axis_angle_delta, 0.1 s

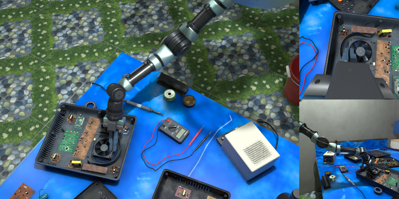R 610 318 685, 23 52 -82, 92 -40 0, 4. Camera 529 906 1916, -7 -53 -84, -98 20 -4

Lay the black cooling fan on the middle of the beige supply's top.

position: 0.0 0.0 2.4; rotation: 0.55 -0.83 0.10 0.1; gripper: 0.0
